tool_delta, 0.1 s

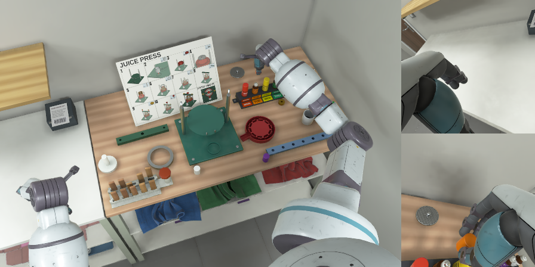R 245 1230 1125, 0 100 2, 17 -2 99, 17, tips 22 39 152, 34 76 154, 9 76 154. L -511 1116 448, 0 100 0, 91 0 -41, 119, tips 21 14 152, 30 -130 154, 6 -130 154. Base. Camera 1406, -1 84 54, 100 1 0

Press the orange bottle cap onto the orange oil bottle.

R503480507501500500485t502519494i498490497m500491496 L501500499500500500500t500500500i500500500m500500500 B500500500
